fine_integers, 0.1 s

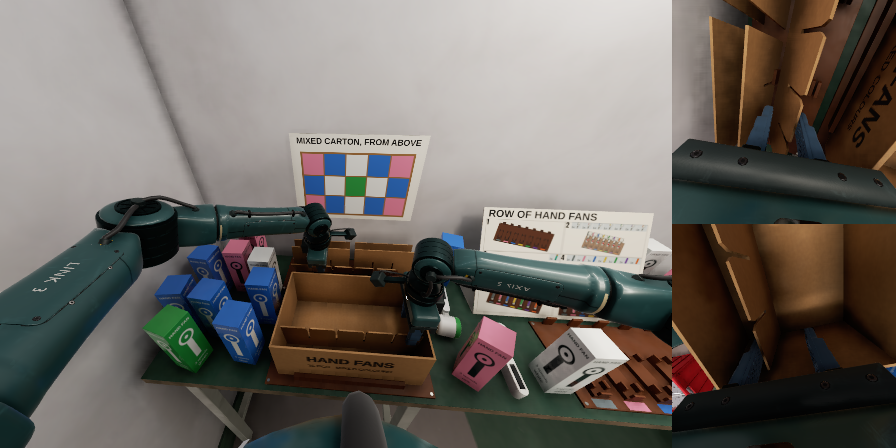R 401 -131 94, 0 0 -100, 100 2 0, 53. L 589 93 82, 28 0 -96, -96 -1 -28, 30. Base. Head 5 36. Camera 116 8 576, 81 7 -59, 9 -100 0
40138,-13121,9362,-22005,-22409,-87,5317,58921,9260,8205,-20797,20572,-2913,3001,0,0,0,874,6298

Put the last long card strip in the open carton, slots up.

40152,-13138,9370,-22006,-22409,-88,5316,59649,9222,8453,-20632,20400,-3226,3000,-14,-12,0,878,6297
